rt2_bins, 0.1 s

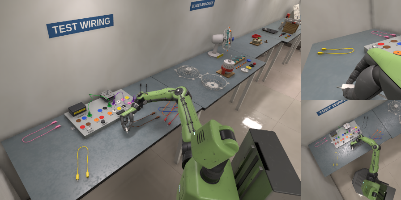R 437 -433 55, -14 68 -72, 95 29 9, 1, tips 16 34 124, 17 56 125, 7 45 63, -10 42 56. Base. Camera 264 427 957, 4 -79 -61, -99 -12 9

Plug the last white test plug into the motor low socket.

0 134 115 140 116 111 132 254 129 129 128 128 127 128 128 128 128 128 129 128 128 128 128
